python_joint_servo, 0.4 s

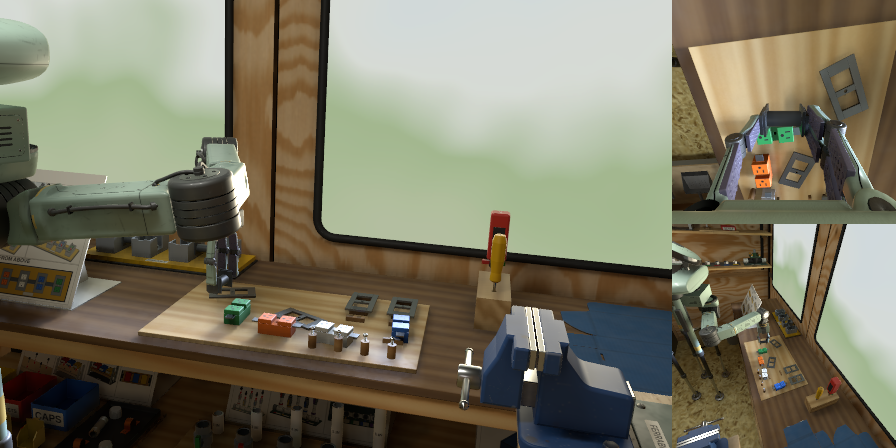R joints 78 97 -83 121 -80 93 -59, 619 -122 98, 0 -1 -100, 98 21 0, 56. Torso joints 615. Base. Camera -356 -970 529, 84 49 -24, 52 -86 4
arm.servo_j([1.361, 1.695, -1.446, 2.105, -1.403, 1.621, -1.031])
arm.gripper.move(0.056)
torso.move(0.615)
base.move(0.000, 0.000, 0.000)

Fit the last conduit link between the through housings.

arm.servo_j([1.170, 1.723, -1.456, 2.031, -1.387, 1.603, -0.657])
arm.gripper.move(0.048)
